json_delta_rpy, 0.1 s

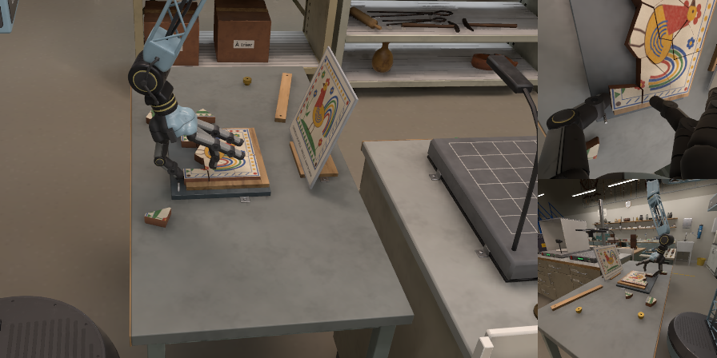R 516 93 57, 35 -4 -94, 93 -12 35, 66, tips 0 -40 177, 30 126 155, 0 49 178, -30 127 155. Base. Camera 350 -1277 1013, 21 79 -58, 98 -21 7

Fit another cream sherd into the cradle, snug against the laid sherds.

{"arm": {"position": {"x": 0.8, "y": -1.0, "z": -0.1}}}
